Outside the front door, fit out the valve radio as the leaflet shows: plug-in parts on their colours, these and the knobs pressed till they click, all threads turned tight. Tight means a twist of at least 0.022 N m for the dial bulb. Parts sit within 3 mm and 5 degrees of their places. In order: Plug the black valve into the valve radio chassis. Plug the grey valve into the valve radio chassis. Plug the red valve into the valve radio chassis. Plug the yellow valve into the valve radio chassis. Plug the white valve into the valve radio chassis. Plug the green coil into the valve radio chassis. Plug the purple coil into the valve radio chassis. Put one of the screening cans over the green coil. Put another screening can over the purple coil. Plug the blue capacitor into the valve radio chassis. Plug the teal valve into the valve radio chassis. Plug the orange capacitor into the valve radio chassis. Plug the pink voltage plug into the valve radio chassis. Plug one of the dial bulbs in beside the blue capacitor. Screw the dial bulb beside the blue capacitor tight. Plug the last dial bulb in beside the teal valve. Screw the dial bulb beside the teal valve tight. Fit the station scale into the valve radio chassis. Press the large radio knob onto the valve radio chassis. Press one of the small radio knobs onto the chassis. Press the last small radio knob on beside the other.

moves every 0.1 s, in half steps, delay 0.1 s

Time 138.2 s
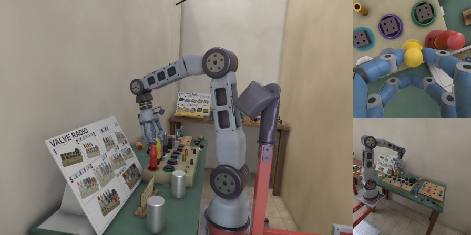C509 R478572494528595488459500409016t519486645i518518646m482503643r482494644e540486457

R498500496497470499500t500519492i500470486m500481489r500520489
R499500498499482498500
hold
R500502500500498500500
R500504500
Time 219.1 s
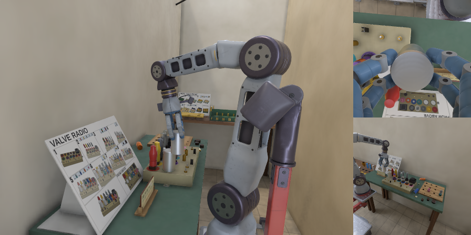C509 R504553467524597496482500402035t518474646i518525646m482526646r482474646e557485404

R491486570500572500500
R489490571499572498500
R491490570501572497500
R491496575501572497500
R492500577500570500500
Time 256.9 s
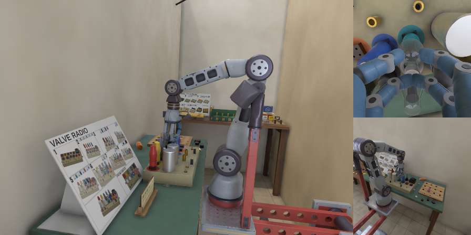C509 R498575515499600500459499409015t519484644i518515645m482504642r482496642e586487491

R502522499
R502524499t500537477i500450461
R500522500
hold
R500520500
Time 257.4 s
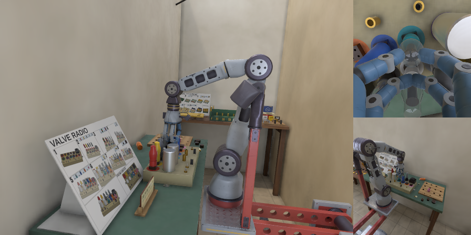C509 R498576515499600499459499409015t519484644i518515645m482504642r482496642e586487491

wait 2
R500510500t500520491i500470485m500476485r500524485
R500502500500500500500t500499500i500499500m500499500r500501500
R502500499i500500501m500500501r500500501
Rm500500499r500500499
Rt500500499i500499500m500500499r500500499
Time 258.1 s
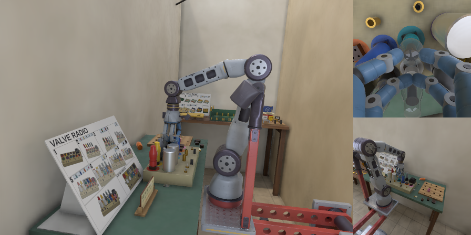C509 R498576515500600499459499409020t519481645i518517646m482507644r482493644e586487491

R500502500i500500499
Rt500497500i500502499m500502500r500498500
R500498500t500497500i500503499
R500478500
R499454503t500498501i500502500m500505501r500495501
R493428510t500494502i500505501m500514503r500486503
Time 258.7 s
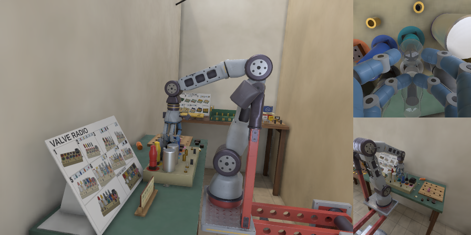C509 R498573515500600499459499409026t519478644i518520645m482509643r482491643e587487491

R486418518t500492502i500507501m500517503r500483503
R471430538t500494501m500514502r500486502
R455456561t499498500m500508501r500492501
R440490583500502500500t499501500
R434514590500510500500i500501500m500502500r500498500
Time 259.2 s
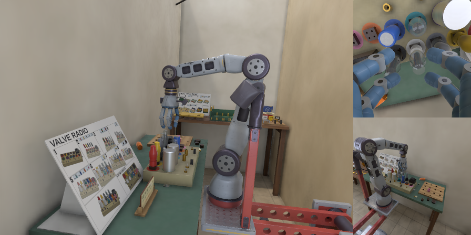C509 R491557524499600499459499409040t519471646i518527646m482526646r482474646e577486492

R442526580498532501500t500501500
R458526561496556500500m500501500r500499500
R467524547496570500500
R470522540496574500500
R473520537496572500500
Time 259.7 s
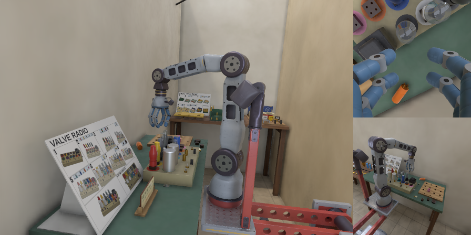C509 R479563541499600496426496432039t518472646i518527646m482527646r482473646e560485500

R476520538494572501500
R477520535493572499500
R478518534493572499500
R478516532493572499500
R477518531493572499500
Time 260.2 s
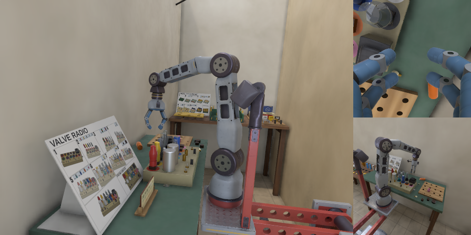C509 R473568550496600492401495490039t518472646i518527646m482527646r482473646e552486506

R477518531492572497500
R479516530492570497500
R479516532489570496500
R479516530489572496500
R479516530489572496500
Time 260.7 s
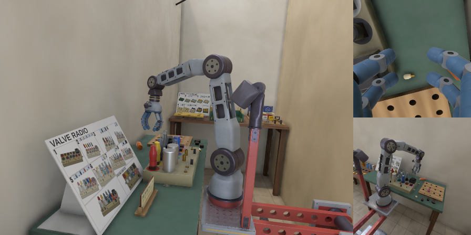C509 R467572558492599487414500552039t518472646i518527646m482527646r482473646e544488512

R480514529491572495500
R479516532489570496500
R480516529489570494500
R481516531489572494500
R479516530489572494500
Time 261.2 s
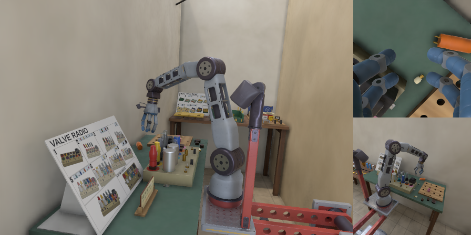C509 R461576566488598484462510592039t518472646i518527646m482527646r482473646e539490518

R479518530487570495500
R479518530487570495500
R479518532486570493500
R478518532486570493500
R476520533486570493500
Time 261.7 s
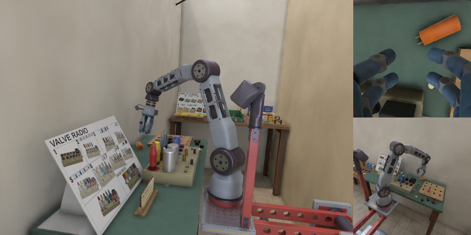C509 R455580573483597482524522595039t518472646i518527646m482527646r482473646e533493525

R478522532486570493500
R478524532483570492500
R478528532483570492500
R478532532484568494500
R479534530484564494500
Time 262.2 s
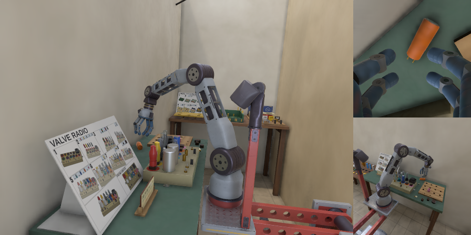C509 R449586582478596481575529559039t518472646i518527646m482527646r482473646e528497533

R486534522487550495500
R491528513492536497500
R497516504496518500500
hold
R500500500500500500500
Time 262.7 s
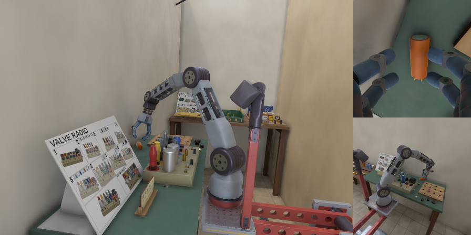C509 R446593586474595481591531528039t518472646i518527646m482527646r482473646e525500536

hold
hold
R501522497
R503542496
R501552497
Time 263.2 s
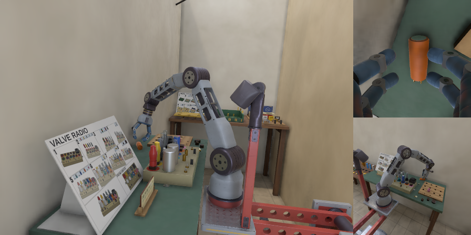C509 R447597585474595481591531528039t518472646i518527646m482527646r482473646e524500537

R500544500503500501500t500501500i500499500m500499500r500501500
R500530500t500505500i500496500m500496500r500504500
Rt500508500
R500502500t500504500i500496500m500496500r500504500
Rt500504500i500496500m500496500r500504500
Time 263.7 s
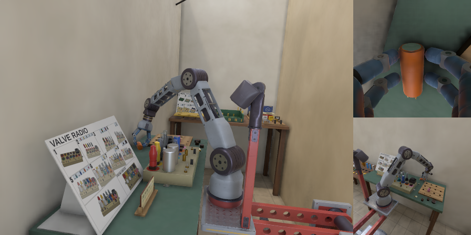C509 R446603585473595482591531528030t518478646i518524646m482524646r482476646e523502538

Rt500499500i500501500m500496500r500504500
Ri500501500m500496500r500504500
Rt500507498i500491498m500492498r500508498
Rt500520492i500472489m500474489r500526489
Rt500531485i500458478m500459477r500540477
Rt500532483i500456474m500456473r500543473
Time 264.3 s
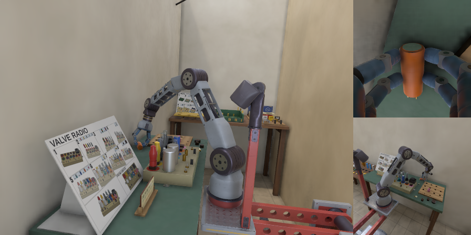C509 R446603585474595482591531528025t518480646i518521646m482520646r482481646e523502538

R500498500t500531484i500457475m500458475r500541475
R500480500i500458476m500459476r500540476
R504458498t500529485i500459476m500460476r500539477
R516444497i500459477m500460477
R531446495
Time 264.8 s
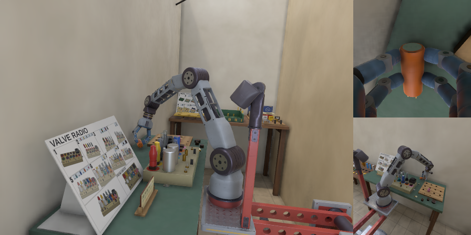C509 R448596585474595482591531528025t518480646i518521646m482520646r482481645e526499536

R545460492i500460477m500461477r500538478
R549478492
R533492496
hold
hold
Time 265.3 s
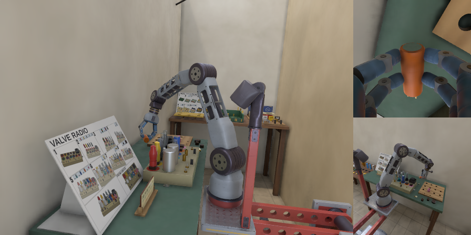C509 R456591584473595482591531528025t518480646i518521646m482520646r482481645e532495531

R500500500
B500501500
B501507500
B501519500
B500533500
B500546500
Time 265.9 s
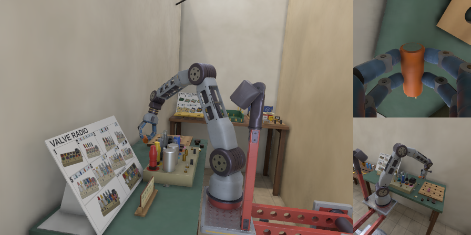C509 R455591577474595482591531528025t518480646i518521646m482520646r482481645e531495525

B500555500
B500562500
B500566500
B501567500
B501564500
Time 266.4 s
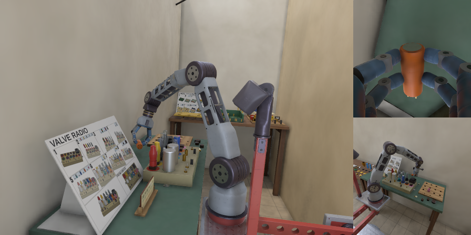C509 R450591546474595482591531528025t518480646i518521646m482520646r482481645e526495494

B500558500
B500550500
B500539500
B500526500
B500512500
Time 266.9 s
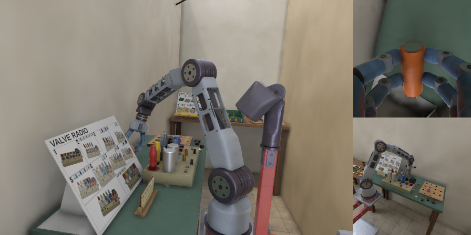C509 R447591522474595482591531528025t518480646i518521646m482520646r482481645e523495470

hold
hold
hold
hold
hold
R500478500
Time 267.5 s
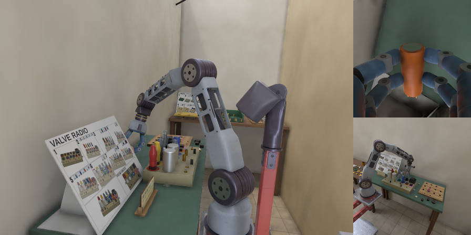C509 R446591522474595482591531528025t518480646i518521646m482520646r482481645e522495470

R500454500
R504420503
R509402505
R518390509
R527396516
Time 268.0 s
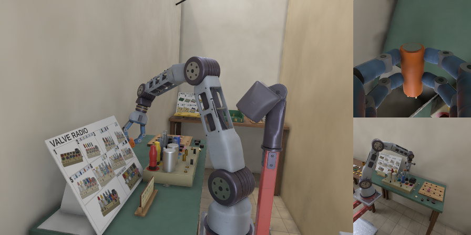C509 R448574523473595482591531528025t518480646i518521646m482520646r482481645e527493466

R540422523497494504500
R554452530494486507500
R573476539490470516500
R590484542486458526500
R596490541486452537500
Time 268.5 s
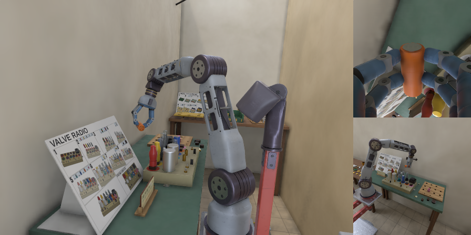C509 R461559530469591473583539539025t518480646i518521646m482520646r482481645e533492469

R594490536491454546500
R587492530499458554500
R583492526505464557500i500459476r500538479
R578492521510470559500
R576494520515476561500
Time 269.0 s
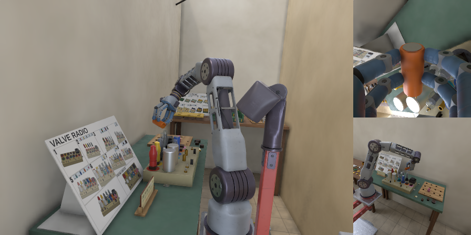C509 R483556537446571455539568562025t518480646i518521646m482520646r482481645e544494477

R572494517524482562500
R570494514530486559500
R569494510533492557500
R568498508538496557500
R562514504542500553500
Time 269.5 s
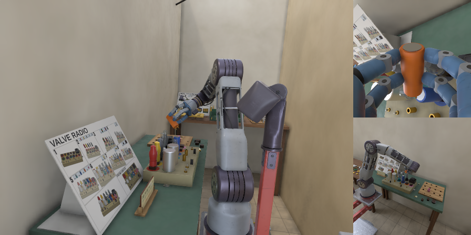C509 R501553541420545460494560580025t518480646i518521646m482520646r482481645e554493477

R551534501544504548500
R537556498545510545500
R524568500549514543500
R513574499550516536500
R507572497544514528500
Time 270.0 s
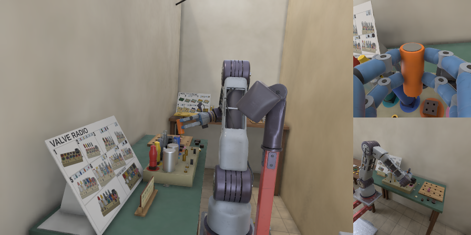C509 R511564542404519480484518597025t518480646i518521646m482520646r482481645e561495481

R504560498527510516500
R502546499512504508500
R500526500
R500510500
hold
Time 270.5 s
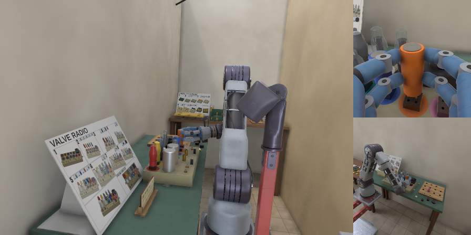C509 R511576542401511489489499599025t518480646i518521646m482520646r482481645e563499488

hold
hold
hold
R501500502
hold
R501500502
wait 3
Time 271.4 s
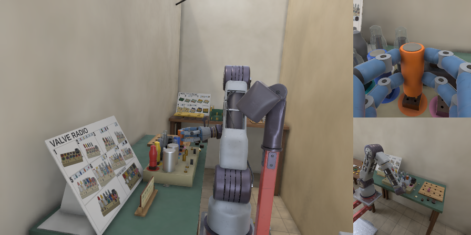C509 R511576543401511489488499599025t518480646i518521646m482520646r482481645e563499488

R497506499501500497500
R496510497
R496510497
R499510498
R500508500
R500508500
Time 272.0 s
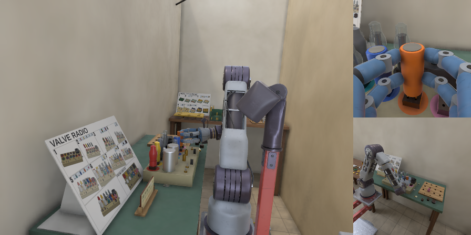C509 R511578542401512489488499599025t518480646i518521646m482520646r482481645e563499489

R500508500
R500508500
R500506500499500498500
hold
hold
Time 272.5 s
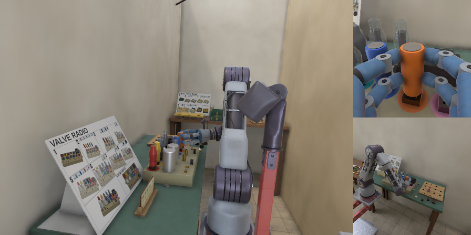C509 R511579542401512489488499599025t518480646i518521646m482519646r482481645e563500489

R500510500
R500516500
R498518501
R497520499
R497518499
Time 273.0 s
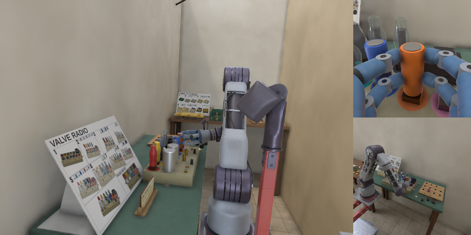C509 R511581542401512489488499599025t519480646i518521646m482519646r482481645e563501491

Ri500459477r500538477
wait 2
R500506500500500500500t500515494i500477491m500478491r500521491
R500500500t500499500i500499500m500499500r500500501
Ri500501500m500501500
Rr500499500
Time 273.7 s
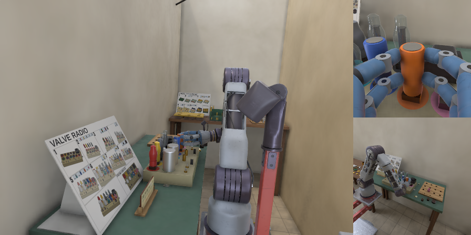C509 R511581542401512489488499599028t519479646i518522646m482521646r482480646e563501491

Rt500500499
R503498501t500499500i500500499m500500499
R520490504t500496500i500503500m500503500r500497500
R540482506t500499500i500501500m500501500r500500499
R553476510505498497500i500499500r500499500
R552476522511492490500t500501500i500499500m500500501r500499500
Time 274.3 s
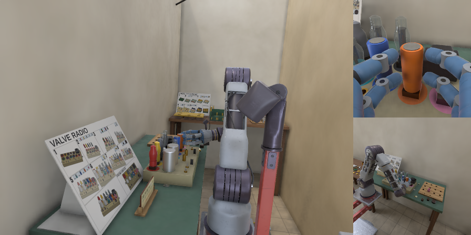C509 R516579543401512489488499599033t519476646i518525646m482523646r482478645e566500489

R535484546522484481500t500500501m500501501r500498501
R512494569532476474500i500500501
R494504582540468468500
R485508586546464461500
R480510584549464459500r500499500
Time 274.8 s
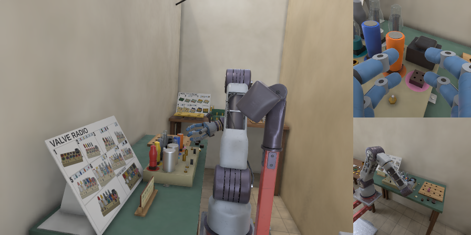C509 R522578558410537476467478592032t519476647i518524647m482524647r482476646e564504496

R475508580551464458500
R476510575549464459500
R477510573549464459500
R477510570549464459500
R475508569551464458500
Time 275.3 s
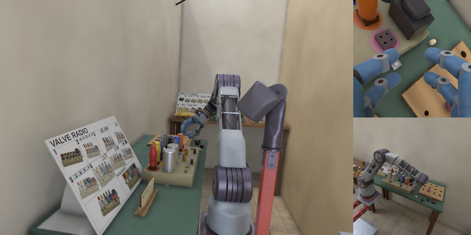C509 R517581578439576476430463560032t519476647i518524647m482524647r482475646e554508502

R475512569551464458500
R476512571552464460500
R474514572552464460500
R475514574549464459500
R474518576548466460500
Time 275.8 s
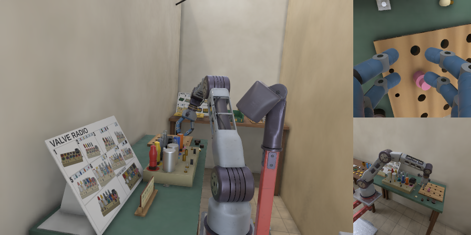C509 R511585597474597502405474517032t519476647i518524647m482524647r482475646e542511504

R475518578547468463500
R478516567538474469500
R484512551527482478500
R491508528515490489500
R496504511
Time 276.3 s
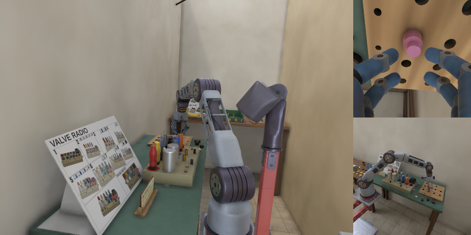C509 R507588614496595529400499490032t519476647i518524647m482524647r482475646e534514506

R501502502502500499500
hold
R501502497
R500510496502500499500
R497518495
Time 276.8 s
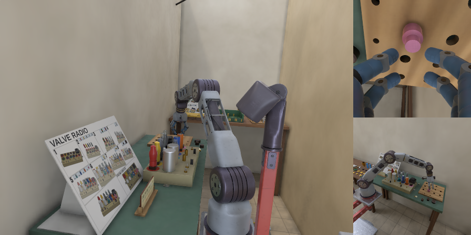C509 R507588615497595531401500490032t519476647i518524647m482524647r482475646e534514506

R498524496
R499524498t500502500i500498500m500498500r500501500
R500516500t500505500i500494500m500494500r500504500
R500508500t500508500i500491500m500491500r500508500
Rt500505500i500494500m500495500r500510500
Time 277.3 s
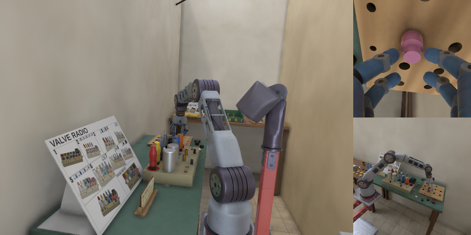C509 R506593614497595532401500490026t519479647i518521647m482521647r482477646e534514506

R500502500t500505500i500494500m500494500r500504500
Rt499500500i500499500r500504501
Rt500507497i500489496m500490496r500508497
Rt500519491i500472486m500475487r500525488
Rt500529485i500460476m500465477r500535477
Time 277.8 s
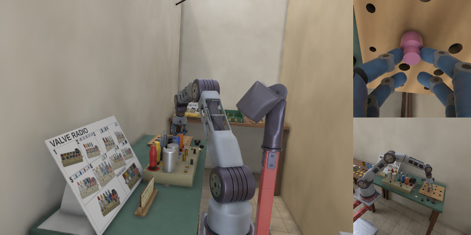C509 R506594614497595532401500490017t518483646i518517647m482510645r482488645e534514506

Rt500527486i500463478m500474483r500527483
Rm500476485r500525485
R500496500t500525488i500464480m500478487r500523487
R500480500t500524488i500465480r500522487
R501462497i500466481m500479488
R502448486t500523489i500466482r500521488
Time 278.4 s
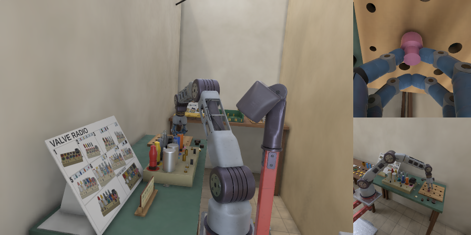C509 R506591614497595532401500490015t518485646i518516646m482504642r482494642e534513505

R503444468
R503446435t500522489i500467482m500480488r500520488
R505452407i500467483m500480489r500520489
R506456389t500522490i500468483m500481489
R508462384
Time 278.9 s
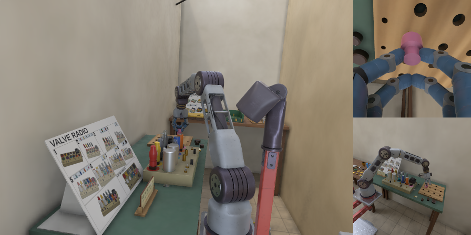C509 R507578599497595532401500490015t518485646i518516646m482504642r482494642e538500488

R509466381
R509470381
R507478387t500521490i500469484m500482490r500518490
R507488397
R506506422496498500500t500520491i500470485m500483491
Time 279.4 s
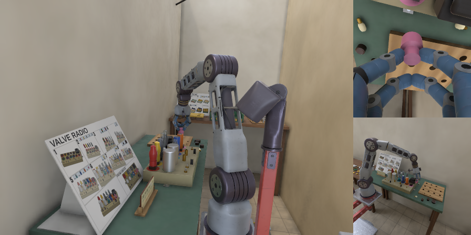C509 R510571570497595532401500490015t518485646i518516646m482504642r482494643e544488462

R505520449r500517491
R502534477
R500534491
R500524500
R500508500
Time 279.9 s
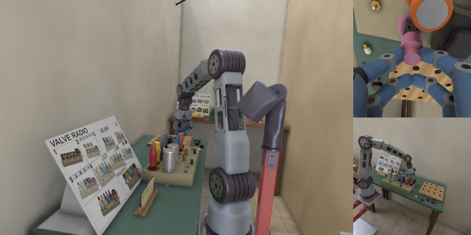C509 R510577560497595531401500489015t518485646i518516646m482504642r482494643e545487458

Rt500519491i499471485m500484491
hold
hold
R500504500
R500510500501502502500
R500510500
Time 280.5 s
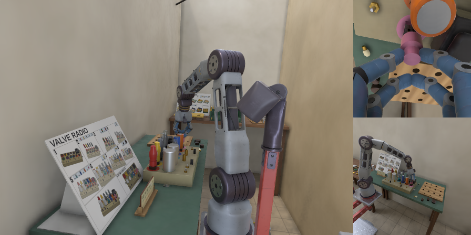C509 R510578560496595531401500489015t518485646i518516646m482504642r482494643e545488458

R500508500
R500508500
R500510500
R500512500
R500516500
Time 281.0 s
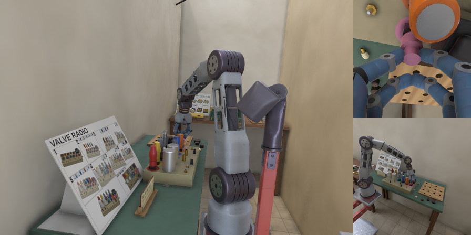C509 R510580560496595531401499490015t518485646i518516646m482504642r482494643e545488459

hold
R500510500t500520490i499470485m500483490
hold
Rt500521491i499470485m500482490r500518490
Rt500522490i499468483m500481489r500520489
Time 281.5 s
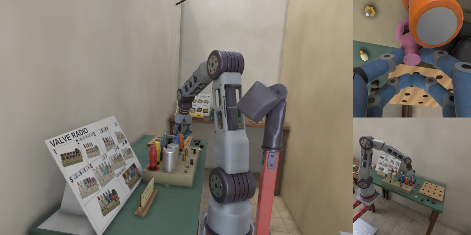C509 R510581560496595531401499490015t518485646i518516646m482504642r482494643e545488459

R500510500
R500516500
R501520502
R501522502i499468484r500519489
R501526502i499468484
R501522502
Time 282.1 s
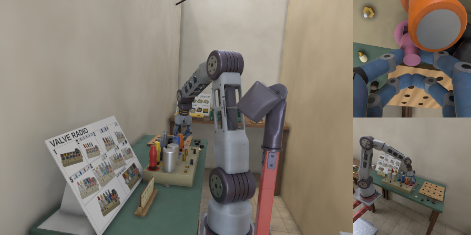C509 R510583560496595531401499490015t518485646i518516646m482504642r482494643e545488460

R499524503
hold
Ri500468483m500480488r500520488
Rt500523489i500467483r500521488
R501520502t500518492i500474488m500484491r500516491
R501512502t500506498i500491498m500494498r500506498
R498502501t500499500i500500501m500500501r500499500
R498500501m500501500
R498500501501500502500t500499500i500500499
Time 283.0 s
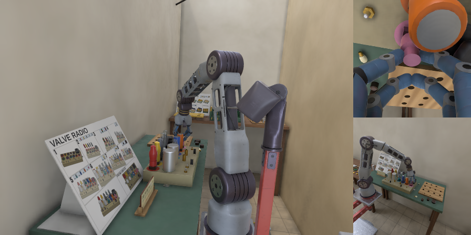C509 R510583560496595530401499490018t518483646i518517646m482505643r482492644e544488460

Ri500500499m500501499r500500499
R500496500t500498500i500503500m500502500r500498500
R500478500t500495500i500505500m500508501r500492501
R501460502500504500500t500497500i500502500m500508502r500493502
R509458509501522502500i500501500m500509502r500492502
